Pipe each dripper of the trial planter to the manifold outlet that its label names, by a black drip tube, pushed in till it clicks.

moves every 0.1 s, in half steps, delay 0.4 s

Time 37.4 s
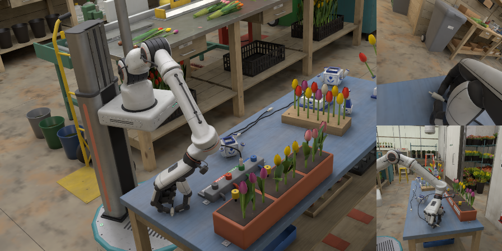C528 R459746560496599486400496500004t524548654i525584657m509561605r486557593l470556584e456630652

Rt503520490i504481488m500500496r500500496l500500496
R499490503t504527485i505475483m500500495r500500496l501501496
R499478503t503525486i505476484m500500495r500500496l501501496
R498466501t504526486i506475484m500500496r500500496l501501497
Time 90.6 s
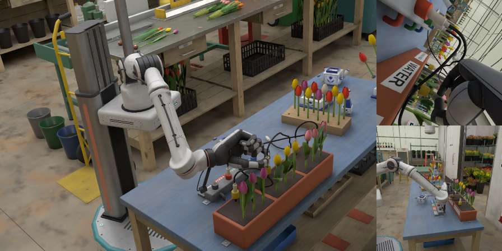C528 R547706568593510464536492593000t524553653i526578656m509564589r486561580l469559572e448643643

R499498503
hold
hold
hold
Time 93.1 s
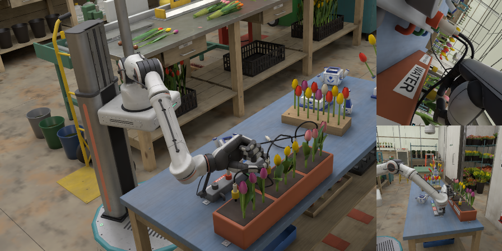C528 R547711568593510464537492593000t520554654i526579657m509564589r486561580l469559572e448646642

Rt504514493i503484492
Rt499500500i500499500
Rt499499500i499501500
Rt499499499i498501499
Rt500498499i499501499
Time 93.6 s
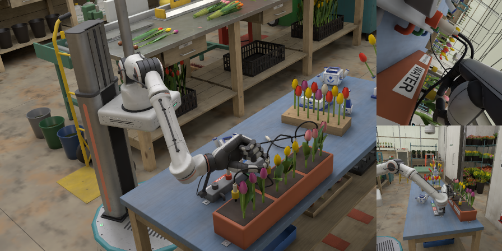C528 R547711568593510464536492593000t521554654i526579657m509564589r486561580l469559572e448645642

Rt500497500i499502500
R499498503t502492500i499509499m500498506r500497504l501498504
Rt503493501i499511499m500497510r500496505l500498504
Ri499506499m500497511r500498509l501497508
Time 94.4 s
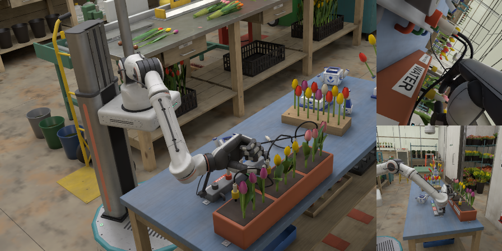C528 R547710568593510464536492593011t523545654i525591657m509562597r486558584l469557576e448645642

R478494510r500500503l501500502
R456488516r500500503l500500502
R430480523r500499502
R424480540502498503500l501499501
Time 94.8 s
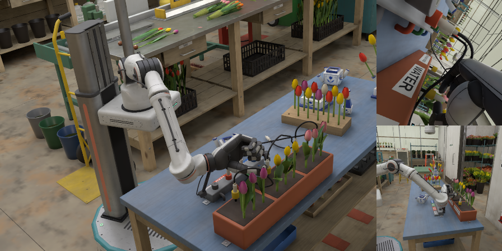C528 R546710568593510464536492593012t524544655i525590657m508562604r486558590l469556582e448645642

R437486567509492511500
R477500588517486520500
R530514596524484530500
R571524598531484537500
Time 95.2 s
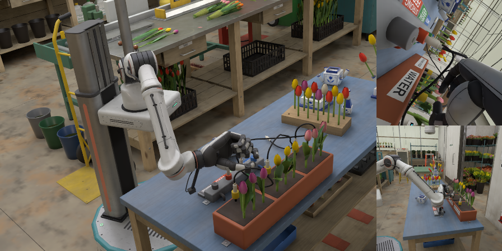C528 R535708572593510464537492593011t524544655i525590657m509561605r486557594l469556584e444638643

R587528593532490539500
R583524590533494541500
R574516591535498540500
R563508588535504540500
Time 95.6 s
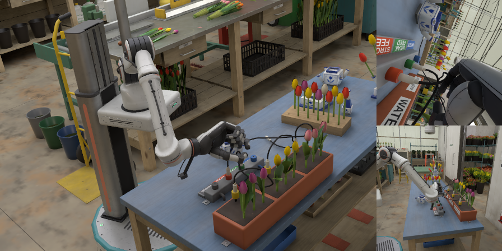C528 R535710591592530475531485594011t524544655i525590657m509561605r486557594l470555584e442626649

R548504583533508541500
R537502576530512540500
R527502570530514540500
R520498565528516539500
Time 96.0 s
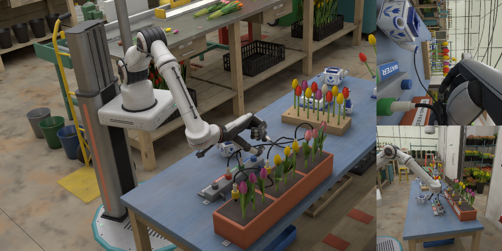C528 R552717611579561489535470589011t524544655i525590657m509561605r486557594l470555584e454621657

R517496564526520540500
R514494564520524539500
R509494562518524538500
R505494564517526537500t501502500
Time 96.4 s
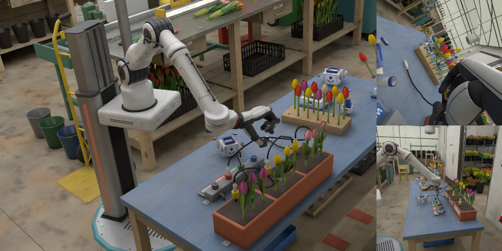C528 R558720627556583500554464576012t524543655i525590657m509561605r486557594l470555584e460615665

R505498564514528536500
R505508569512530537500t502505499
R503522572511532538500
R501544562507530531500t503506499
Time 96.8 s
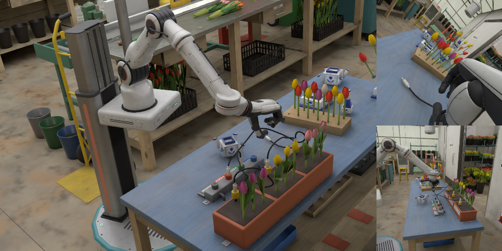C528 R560720640530595508575472560014t523541655i525590657m509561605r486557594l470555584e463609674

R502568547501524522500t506508499
R504574535499516514500t509511498
R506562529495510507500t512513498
R507540524t513514497
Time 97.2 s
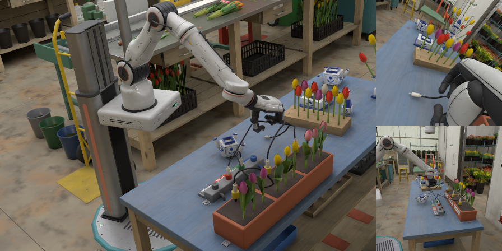C528 R559724653506599515591488539016t519538655i525590657m509561605r486557594l470555584e465605682

Rt514516497
Rt516517496
R507504524t516518496
Rt516518496
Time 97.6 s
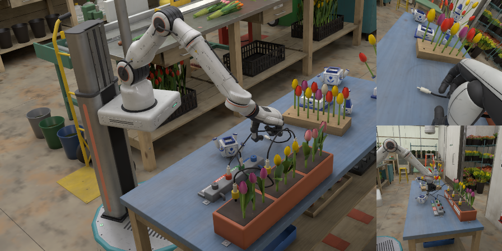C528 R558737656501598518594493534018t517537656i525590657m509561605r486557594l470555584e469609680

R504502514t516518496
R500494496t516518495
R498480480t514517495
R497464471
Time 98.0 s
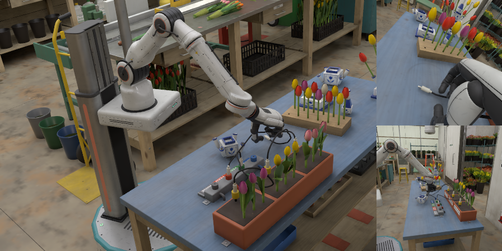C528 R558738656500598518594493535015t520540655i525590657m509561605r486557594l470555584e470610680

R498454469
R498452464t503505499
R497456463494504501500t499500500
R497456460t496496502
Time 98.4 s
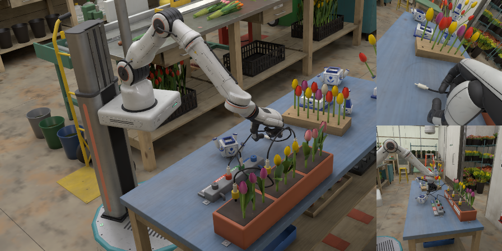C528 R557735651500598518594494534004t531551653i525590657m509561605r486557594l470555584e469610679

R498454457t495493502
R497454455t493491503
R495454452t494492502
R496456454t496494501
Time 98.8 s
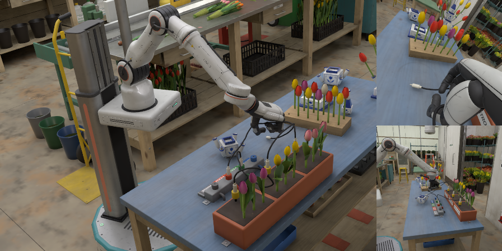C528 R557725643500599515595495532000t534556651i525590657m509561605r486557594l470555584e466608679

R498450445t498497500
R499440431
R497440432
R496454446
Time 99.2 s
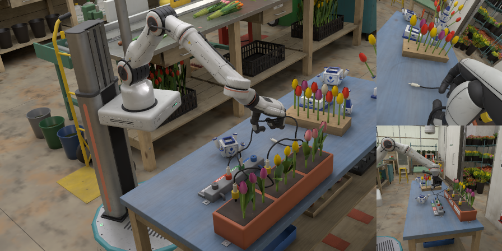C528 R556716633500599514595496531009t526546654i525590657m509561605r486557594l470555584e464608677

R498474469
R500490488
hold
hold
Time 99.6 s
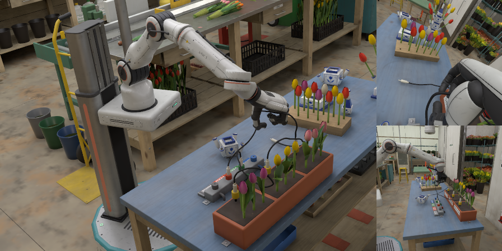C528 R556704619500599514595496531011t525544654i525590657m509561605r486557594l470555584e463611672

R497498502
hold
R498498501
hold
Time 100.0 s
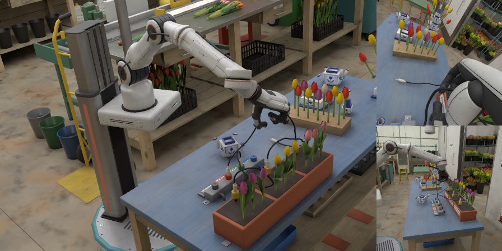C528 R556702616500599514595496531011t525544654i525590657m509561605r486557594l470555584e464614670

hold
R506502506500494500500t500498500i500501500
R515504510500488500500t499493501i499507500
R520502511499486498500t498488502i498512501
R520494511498486497500t496485511i497515511
R517480509495486496500t497486518i498514519
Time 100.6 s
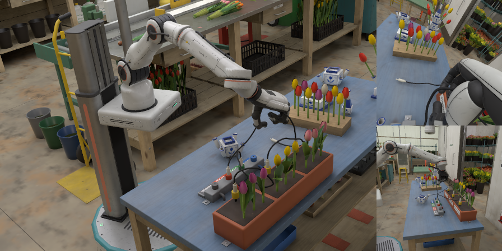C528 R556702616500599514595496531011t525544654i525590657m509561605r486557594l470555584e464613670

R514468504495486496500t499489516
R508460502494486494500i500503507
R505458501494486494500t501496503
R504456500491488493500t500497501
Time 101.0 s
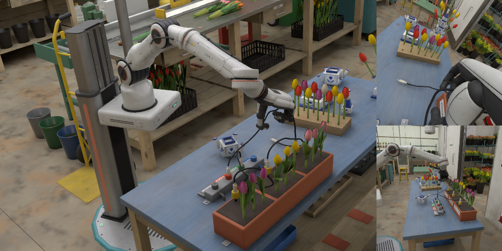C528 R561702618500599513591495542034t522529663i522606665m509562605r486557594l470555584e467617669

R502456496490490492500t500501500
R499454491489494490500
R496454486489496490500
R495456480488498488500
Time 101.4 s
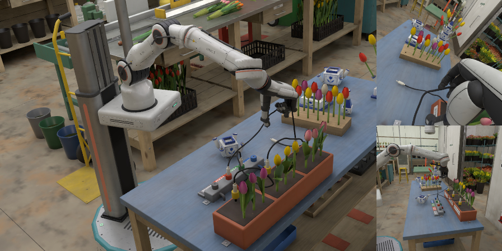C528 R563694618502600508586494551046t522519676i522612677m509562605r486557594l470555584e468618669

R496456473487500486500
R492470470486500487500
R494488466489500490500
R493488465489500490500m500501501
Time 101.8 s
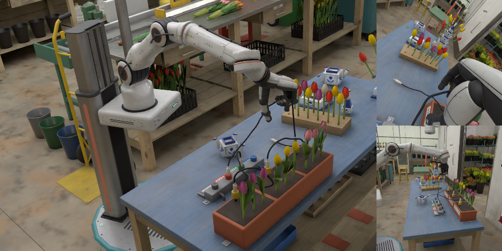C528 R563687615507600502583493556045t522521675i522612677m509561605r486557594l470555585e467616670

R491488468490500492500
R494490482
hold
hold
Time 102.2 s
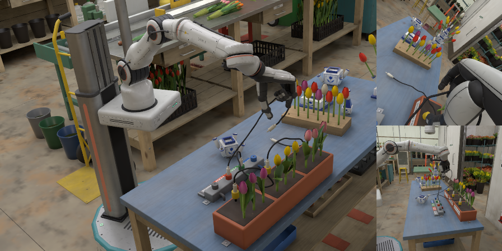C528 R563680607516598494582490556045t522521675i522612677m509561605r486557594l470555585e464614670

Rm501500499
hold
hold
hold
